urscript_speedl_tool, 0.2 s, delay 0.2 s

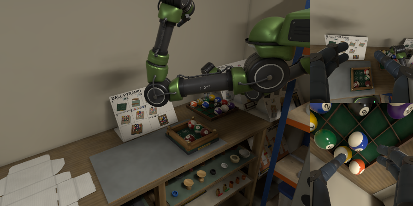R 342 618 1389, 0 100 1, -11 1 -99, 57, tips 0 -38 146, 12 37 146, -12 37 147. L 73 70 920, -27 53 81, 92 -11 38, 47, tips 0 33 145, 12 -32 147, -12 -32 146. Base. Camera 741, -3 43 90, 100 8 0

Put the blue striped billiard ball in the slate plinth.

speedl(in_tool([-0.002, 0.001, 0.051, 0.00, 0.00, 0.00]), a=5) # right
rq_move(138) # right
set_thumb([0.000, 0.000, 0.000]) # right
set_index([0.000, 0.000, 0.000]) # right
set_middle([0.000, 0.000, 0.000]) # right
speedl(in_tool([0.000, -0.002, -0.001, 0.00, 0.00, 0.00]), a=5) # left
rq_move(159) # left
set_thumb([0.000, 0.000, 0.000]) # left
set_index([0.000, 0.000, 0.000]) # left
set_middle([0.000, 0.000, 0.000]) # left
set_base([0.000, 0.000, 0.00])
